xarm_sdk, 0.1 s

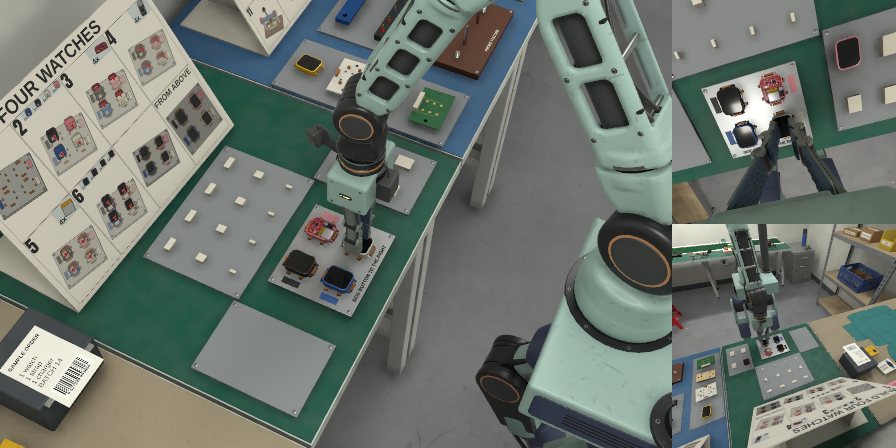R 409 -34 43, 0 0 -100, -1 -100 0, 17. Base. Camera 114 636 1114, 26 -51 -82, -90 -44 0
arm.set_servo_cartesian([409.1, -33.9, 43.4, 179.9, -0.2, -0.3])
arm.set_gripper_position(108)
base.move(0.0, 0.0, 0.0)

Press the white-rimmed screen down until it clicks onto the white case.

arm.set_servo_cartesian([409.1, -33.9, 48.4, 179.9, -0.3, -0.3])
arm.set_gripper_position(268)
base.move(-0.2, 0.0, 0.0)
